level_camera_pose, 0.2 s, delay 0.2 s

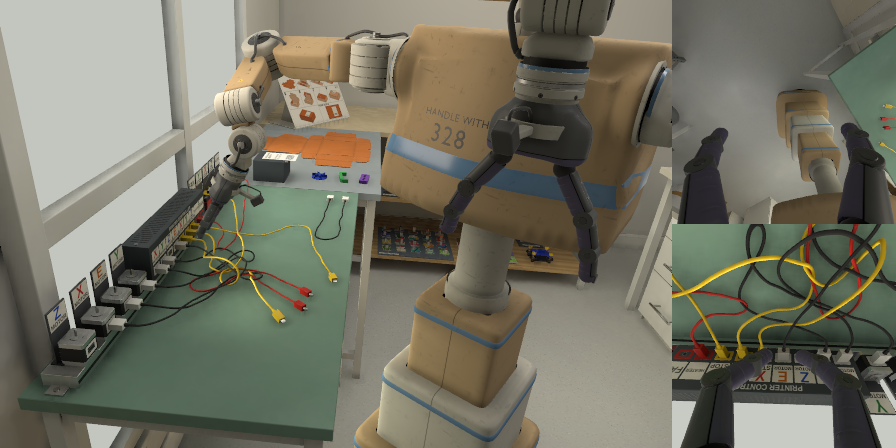R -272 488 1006, -44 90 4, -8 0 -100, 26, tips 0 -22 146, 0 21 147. L 195 220 454, 0 100 0, -77 0 64, 126, tips 0 75 146, 0 -74 147. Base. Camera 583, 2 42 91, 100 -5 0
R432622501456590504492500400026t500500500i500500500 L549555363500600500423500564126t500500500i500500500 B500500500

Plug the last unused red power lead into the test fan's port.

B499498484
